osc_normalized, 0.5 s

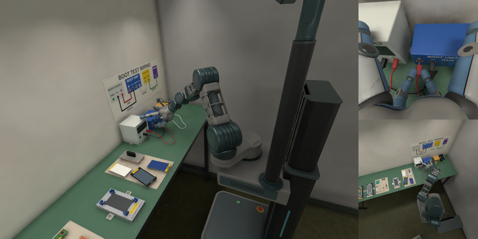R 631 -54 62, 71 17 -68, -39 -72 -58, 128, tips 0 -126 136, 126 0 136, 0 21 160, -16 0 160. Base. Camera 6 752 635, 42 -76 -49, -89 -44 -9

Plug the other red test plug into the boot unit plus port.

[0.051, 0.006, -0.001, 0.000, 0.000, 0.000, -0.42, 0.000, 0.000, 0.000, 0.000, 0.000, 0.000, 0.000, 0.000, 0.000, 0.000, 0.000, 0.000, 0.000, 0.000, 0.000]
